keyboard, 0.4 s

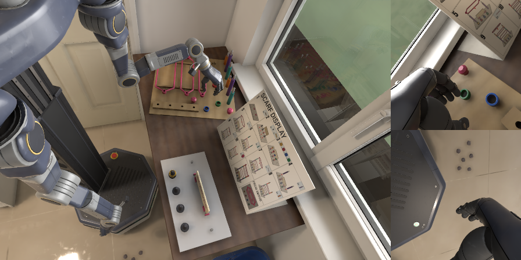R -326 1191 184, -76 58 29, 41 78 -48, 96, tips 15 -12 123, 21 106 124, 4 106 125, -13 107 122, -28 104 102. L 169 816 724, -1 100 0, -96 -1 28, 38, tips 15 -21 124, 21 -73 125, 4 -73 125, -12 -74 122, -27 -76 109. Base. Camera 1656, 10 85 52, 99 -12 0

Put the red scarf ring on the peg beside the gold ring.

L> d34 f7 w87 q15 x1
